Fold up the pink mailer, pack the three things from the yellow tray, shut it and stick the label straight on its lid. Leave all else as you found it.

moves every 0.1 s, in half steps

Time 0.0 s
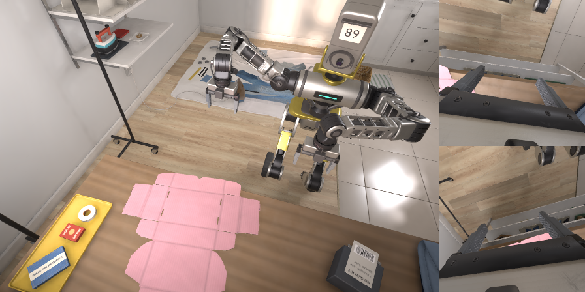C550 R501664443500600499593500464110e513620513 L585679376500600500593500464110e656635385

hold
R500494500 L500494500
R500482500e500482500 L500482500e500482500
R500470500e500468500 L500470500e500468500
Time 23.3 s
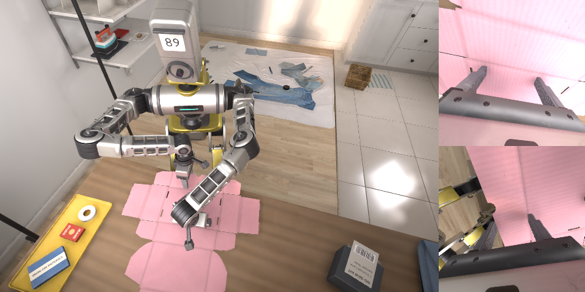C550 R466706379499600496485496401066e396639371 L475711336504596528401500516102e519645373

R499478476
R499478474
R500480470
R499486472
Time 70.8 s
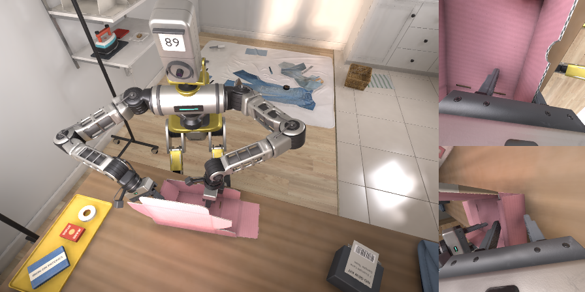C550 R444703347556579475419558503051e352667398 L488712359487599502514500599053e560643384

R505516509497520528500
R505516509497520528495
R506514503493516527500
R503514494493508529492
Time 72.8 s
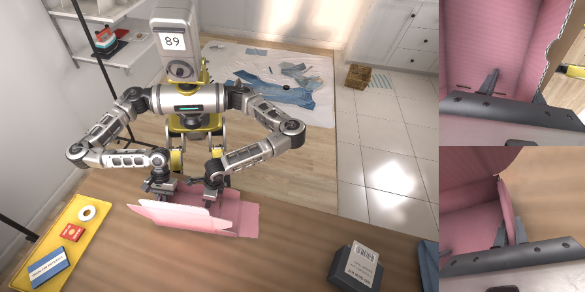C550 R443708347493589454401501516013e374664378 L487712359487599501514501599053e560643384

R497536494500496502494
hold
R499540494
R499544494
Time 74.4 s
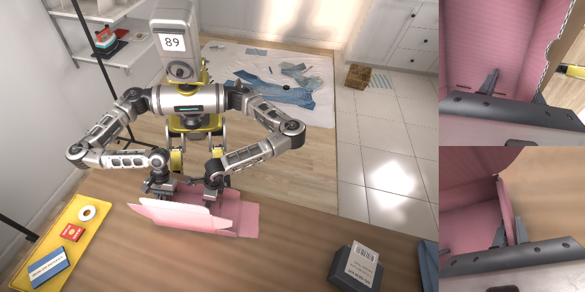C550 R442708348493590456401500515016e374664378 L487712359487599501514501599053e560643384

R499512492
R500520496
R498524496
R498530496
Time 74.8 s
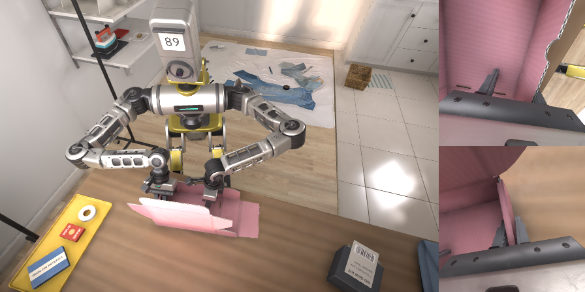C550 R442708347494589455401500514016e374664378 L487712359487599501514501599053e560643384

R498532496498500502484
R498532496
hold
R501530494
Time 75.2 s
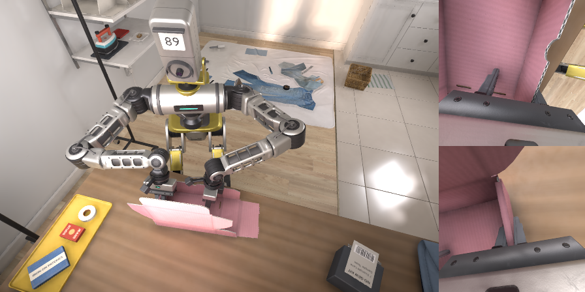C550 R442709347494589456401500515009e374664379 L487712359487599501514501599053e560643384

R501530494494500501497
R501534494
R501538494
R499542494494500501509
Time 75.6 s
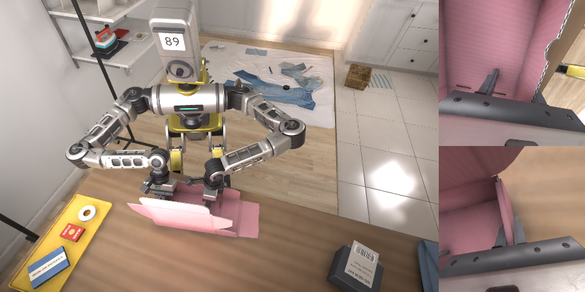C550 R442709347494590456401500515010e374664379 L487712359487599501514501599053e560643384

R499546494
hold
hold
hold
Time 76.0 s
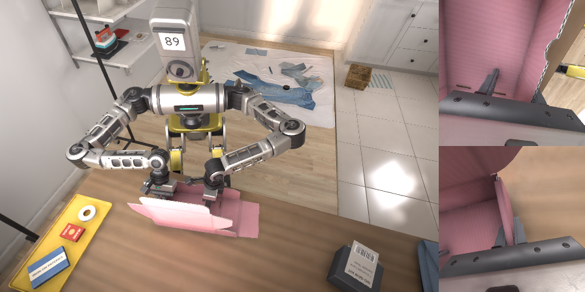C550 R442710348494590457401500515010e374665379 L487712359487599501514501599054e560643384

hold
hold
R500520486492498503514
R500504482
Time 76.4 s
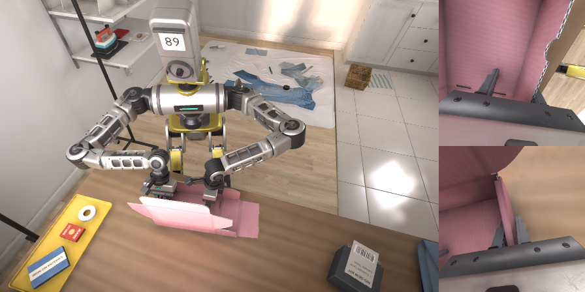C550 R442709348494591458401499514024e374665378 L487712359487599501514501599053e560643384

R501500478488498501500
R500502484
R500496496
R502482504
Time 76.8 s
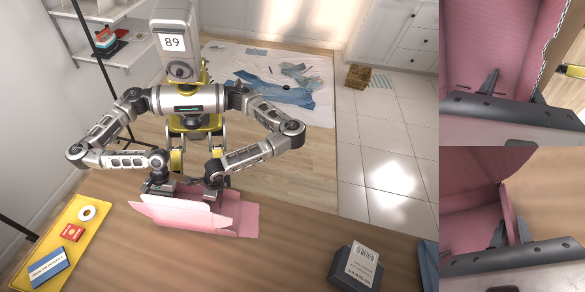C550 R442707346494589454401500514024e374664378 L487712359487599501514500599053e560643384

R502456516499500494500
R501436524502498486500e479470510
R495432522507498473500e453470527
R490436517511498461496
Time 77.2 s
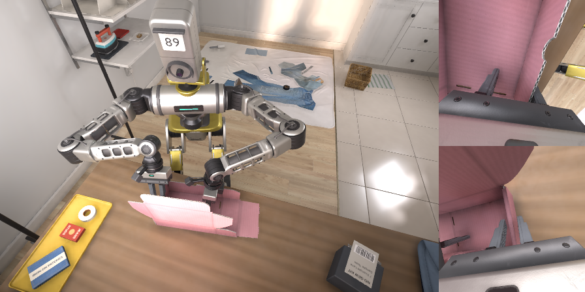C550 R442694351508590457402515513024e369659381 L487712359487599501514500599053e560643384

R477446507514496449500
R466456496515496443490
R450468484513498441500
R441476475513500439495
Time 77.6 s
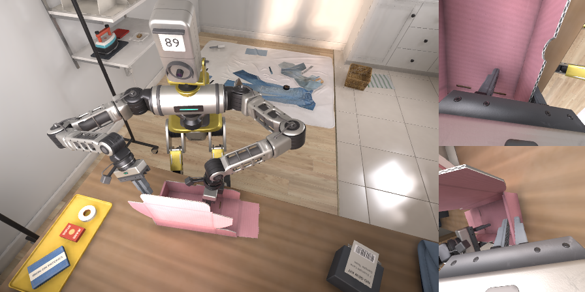C550 R433684350545582466416552514004e350660400 L487712359487599501514500599053e560643384

R436482462511500439500
R440486449507500440495
R454492428502502446500
R476500417499504454500
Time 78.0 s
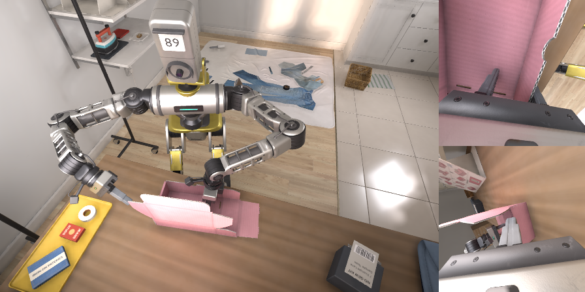C550 R421681338575558468445582518000e342662416 L487712359487599501514500599053e560643384

R507506424498502466500
R533508443498500480500
R544508483
R542508519
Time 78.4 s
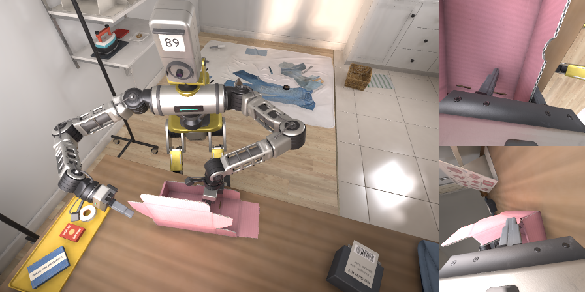C550 R428682330582547468456588517000e346667409 L487712359487599501514500599053e560643384

R533506546
R527504558
R532502554500502500500
R541502543
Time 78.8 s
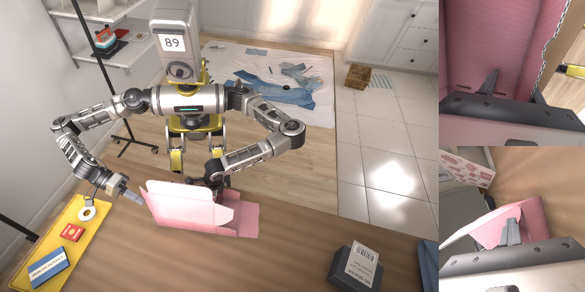C550 R434682342581547466456588517000e343665414 L487712359487599501514500599053e560643384

R553500526502506500500
R561494509502512500500e511496471
R564490487500518498500
R560488469500522498500
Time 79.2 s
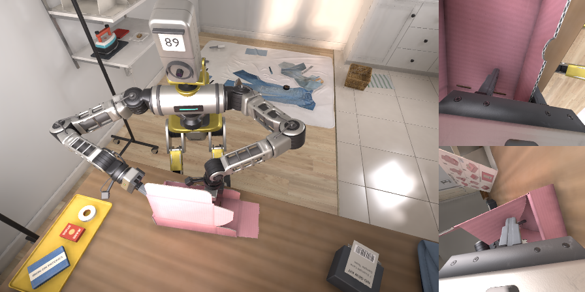C550 R446681342577547458459588522000e345665409 L487712359487599501514500599053e560643384

R550488453500526498500
R541486444500526500500
R529490441500522500500
R519494442500518500500
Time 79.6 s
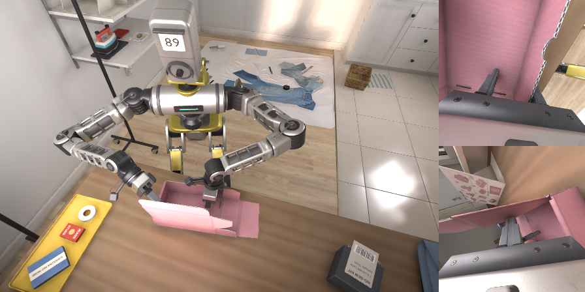C550 R454678332569547445463588529000e353667397 L487712359487599501514500599053e560643384

R509498457
R503500472500506500500
R500504484
hold
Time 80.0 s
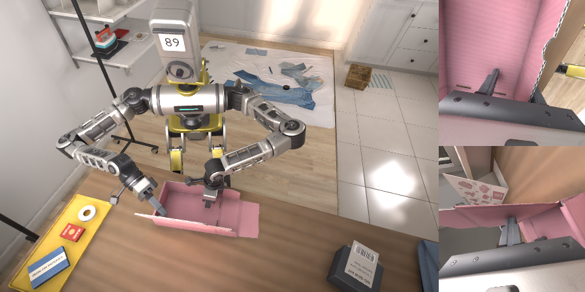C550 R455677328567547443465588531000e356668394 L487712359487599501514501599053e560643384

hold
R492502503500500500500
R482498514500498502510
R468494534502494504506
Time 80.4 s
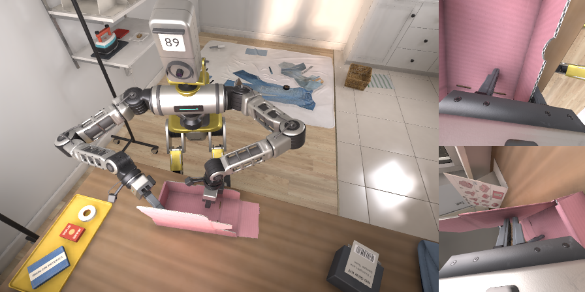C550 R452676331568547443464588530008e355668396 L487712359487599501514500599053e560643384

R456490553505488509509
R447492570510480519500
R449496579512474532512
R457508576513470546500e486462516
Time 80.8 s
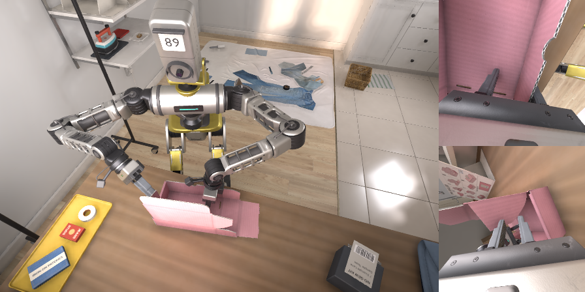C550 R441675346565562457445578529027e346661406 L487712359487599501514500599053e560643384

R470518563512470556504e508464483 L503532506
R489528541507478563500 L505518505506500499500
R503536523496488568500 L506502503502502500500
R513540510487492573500 L506488503502500500500
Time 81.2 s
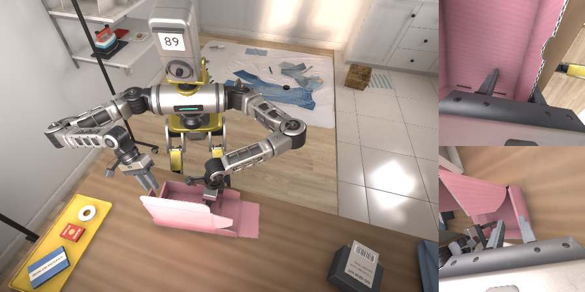C550 R439681354534587464412543520031e352655396 L488711359487599501515501599054e561642385

R518538502483494573500 L504472502502500500497
R518542500485496563500e592474420 L500442504
R514548500486498549500e579482443 L502418504502500500489
R508558501490500531500e550506466 L508410497502500504500
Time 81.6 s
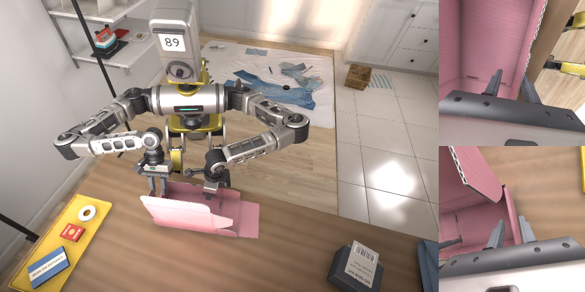C550 R443691354497589454401505515031e371650379 L488697360486599502515500599040e562637386

R504564500496500516500 L521420488501500508484
R502564502499500506500 L543444473502500516500
R502558502 L565470459505500525485
R502542500 L583492447506500531500
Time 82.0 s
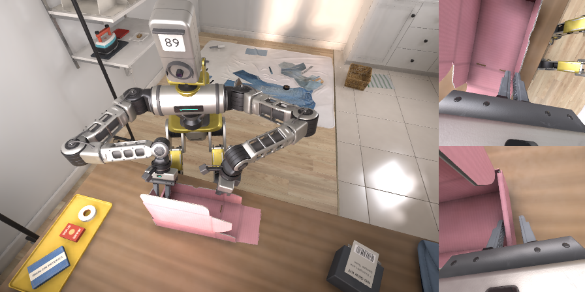C550 R443703354493588454401500515031e375656377 L500686353472596504515500599008e571637393

R500526500500500500469 L588504440506500535492
L582518433506500539500
L571530428505500541500
L553542426505500541500
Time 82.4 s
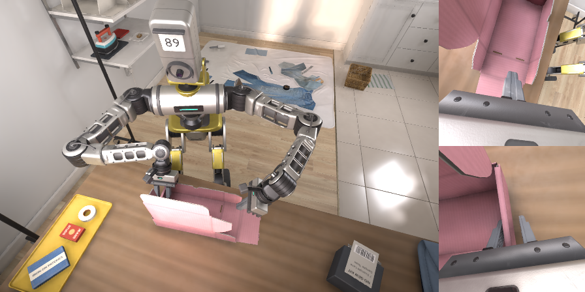C550 R443706354493588453401500515020e375658377 L517691338445583508514500599000e579648399

R500502500 L536546430506500537500
R500510500502498504500 L522538448503500527500
R500518500501498508500 L512524467500500516500
L506512485501500508500
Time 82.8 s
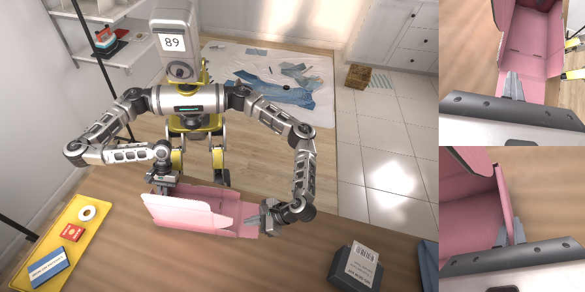C550 R443706354492588453401498514009e376658377 L521697329431571510514501599000e574656394

R500518500501500506500
hold
L498500498
L498502496
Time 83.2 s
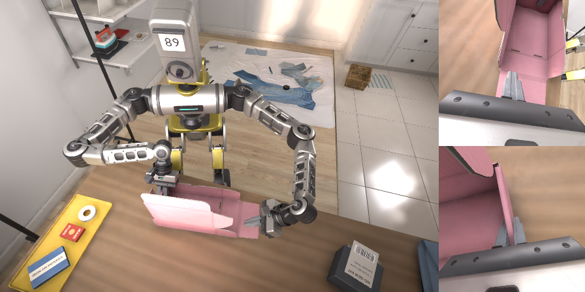C550 R443706354491588453401498514009e376658377 L521698328430571510514500599000e573657394

L497504488
L495508475
L487516456
L478520443
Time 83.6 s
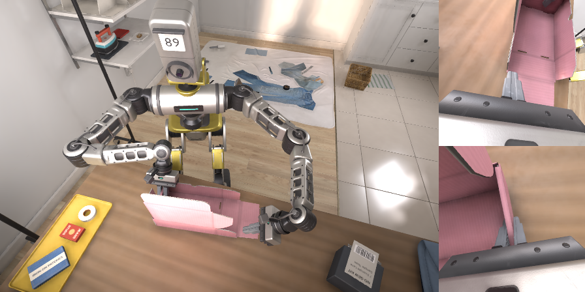C550 R443706354491588453401498514009e376658377 L519700322430571510514500599000e568657389

L465518452
L455514475
L457508505498496500500e510498503
L464504532498490500500e551490528
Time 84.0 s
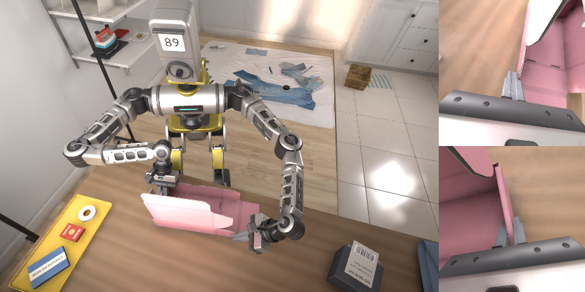C550 R443706354491588453401498514009e376658377 L510702319430571508513501599000e560658384

L476500552500482500500e575492551
L481502560500474500500
L473500557500464500500
L464502552502458500500
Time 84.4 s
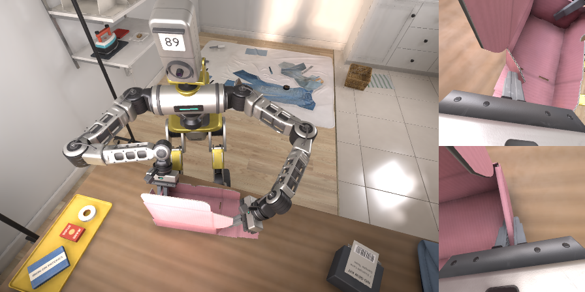C550 R443706354491588453401498514009e376658377 L505702331431572492490501599000e576656396

L453502539502454500500
L447502526502452500500
L443500509500452502500
L444500493500456502500
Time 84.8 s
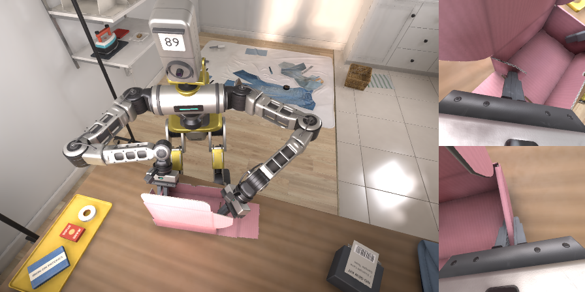C550 R443706354491588453401498514009e376658377 L493702335438571468456502590000e580651401

L450500482502460502500e468462466
L457500475502466502500e462466463
L469500476500476502500
L482500482500486500500
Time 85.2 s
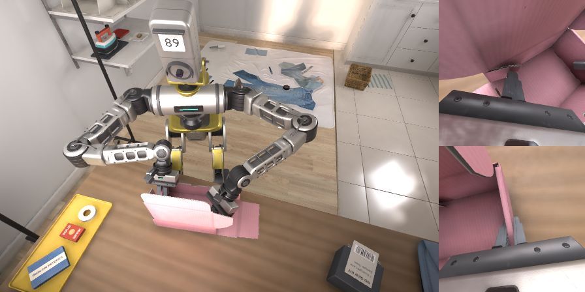C550 R443706354491588453401498514009e376658377 L485702331445571456438501578000e574645394

L493500489
hold
hold
L504490498506500501500
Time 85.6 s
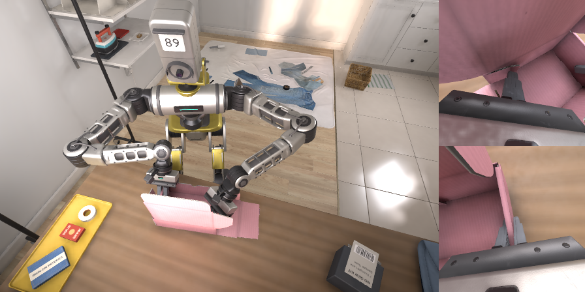C550 R443706354491588453401498514009e376658377 L484702330446572456437500577000e572645393

L512478499510500499500
L528460505519498494500
L540450517529496489500
L556450535536494484500
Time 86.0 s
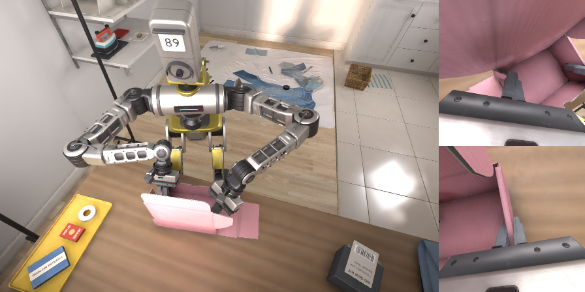C550 R443706354491588453401498514009e376658377 L491692333451581467435491575000e574640395

L568460552539490478500
L577472565539488474500
L580482576539484472500e518466532
L577494583531480473500e522470539
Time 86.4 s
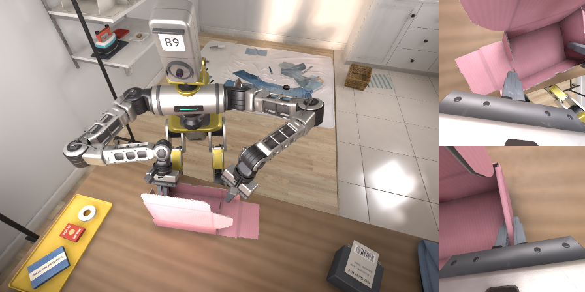C550 R443706354491588453401498514009e376658377 L507686348469594487425484564000e577633402

L566504586521476472500
L550522586511472473500
L533540582503470474500
L511560564500476480500
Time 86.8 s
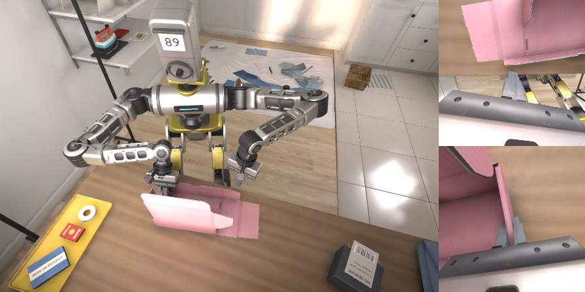C550 R443706354491588453401498514009e376658377 L516692366489599489412496547000e583631410

L494572538499482488500
L485570506499488494500
L487558476e478508465
L492536451502500502500e479506469
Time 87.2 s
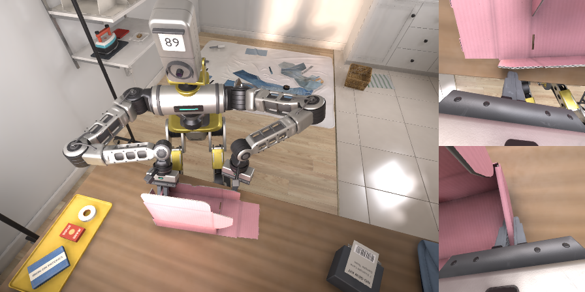C550 R443706354491588453401498514009e376658377 L514706365494599488409500541000e580633405

L496516435503504508500e485510476
L486502434506514519500
L473496438509524525500
L461492451508534531500
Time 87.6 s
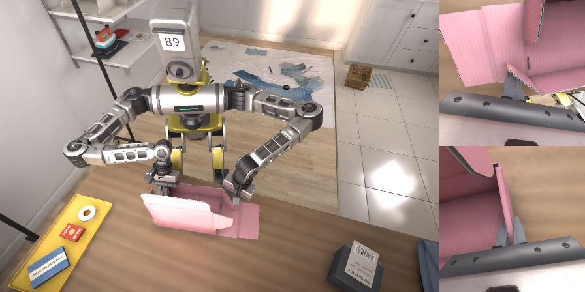C550 R443706354491588453401498515009e376658377 L509706352479598495416484552000e577636399

L452490464506540535500
L446488482502542536500
L440488497496544534500
L440488515491538529500
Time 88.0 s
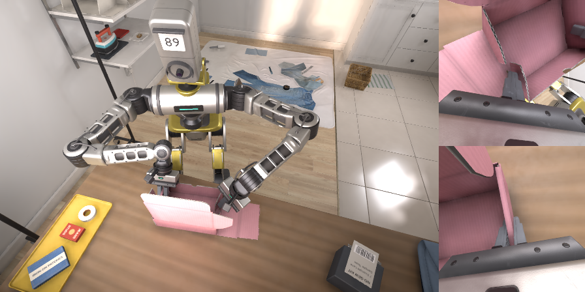C550 R443706354491588453401498515009e376658377 L497703349455589506443466574000e574643395

L444490528489532523500
L455494537492522515500
L467498540495514509500
L482500530497506506500
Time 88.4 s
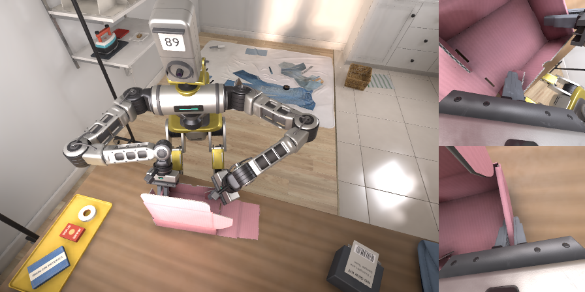C550 R443706354491588453401498515009e376658377 L489702357447585508458466584000e575646395

L492500515
L502492504502496498500
L509480491505492493510e496476500
L527458475508484487508
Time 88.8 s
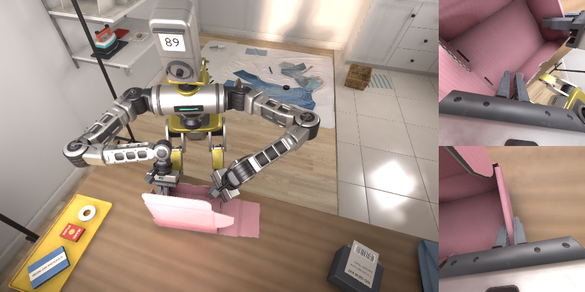C550 R444706354492588453401498514009e376658377 L490698357449586507453466582009e575644396

L545448463512474479512
L566454455513462473500
L580470455514456469528
L590486456514454469500
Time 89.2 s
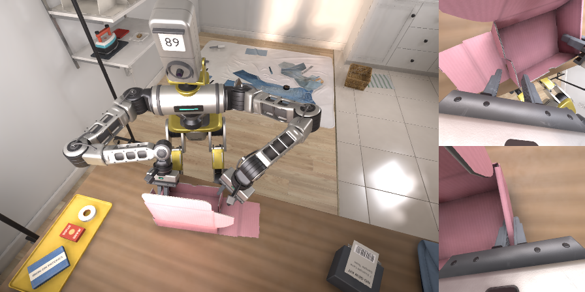C550 R444706354492588453401498514009e376658377 L505689348466594504426470561042e574636397

L591498458512454469512
L585516464509454471500
L576532469507458473507e492488497
L565552475505464476500
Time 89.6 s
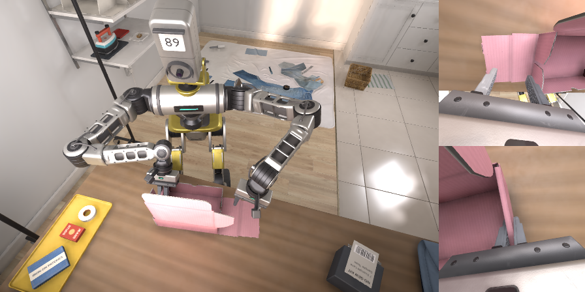C550 R444706354492588453401498514009e376658377 L522694341484599502406485531061e574632398

L553562478502470480503
L538568484502476484500
L525566491501484488500
L513552495499492494500
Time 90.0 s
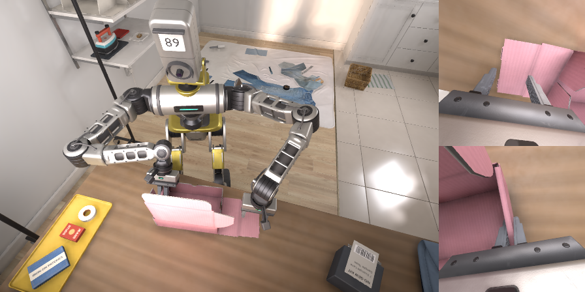C550 R444706354492588453401498514009e376658377 L530707338495600502401494516064e573636395

L502534496
L498516498
hold
hold
hold
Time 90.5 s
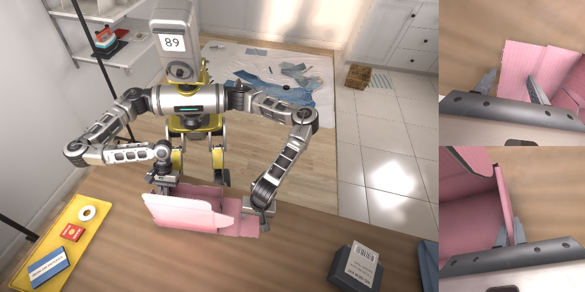C550 R444706354492588453401498514009e376658377 L530710338495600501401495515064e572637395

L498512504502498500500
L495520509
L487516509500498500500
L483508506
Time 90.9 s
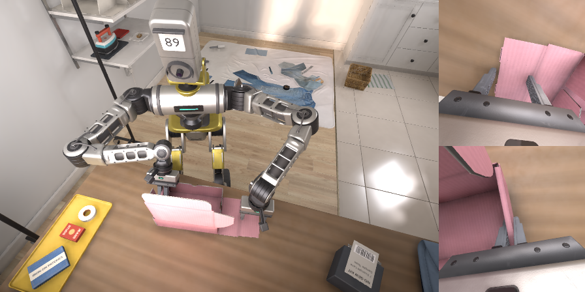C550 R444706354492588453401498514009e376658377 L529712339496600500401496514065e573638395

L481494506503500510500
L488476503504500519500
L488458503505500527500
L481450504506500531500
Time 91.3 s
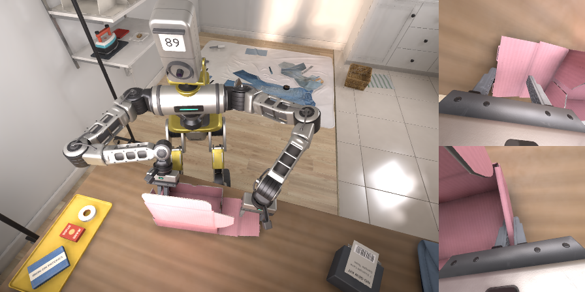C550 R444706354492588453401498514009e376658377 L527706339483598502402483513066e575638397

L475450505506500535500
L469452504506502535500
L463458506506502535500e509504509
L455464507504500531500e504504502
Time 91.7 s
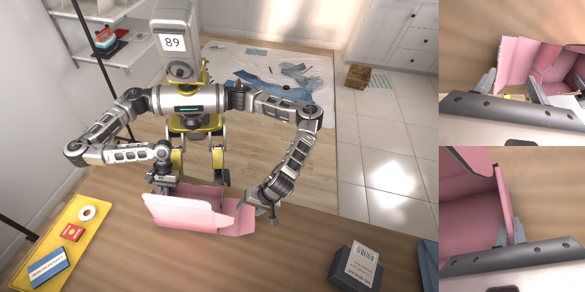C550 R444706354492588453401498514009e376658377 L522695340461592505409461513065e578639400

L447466508503500523500e498500498
L443468509e491490493
L439464509503500506500e483480488
L435462508502500504488
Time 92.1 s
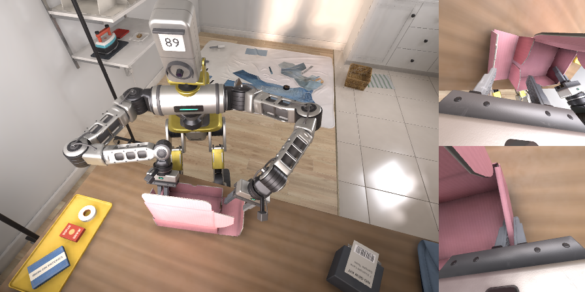C550 R444706354492588453401498514009e376658377 L510687342455589507412454512063e576636399

L437468509500500500500
L441478507500500498488
L445488506500500496500
L445494506499500492488
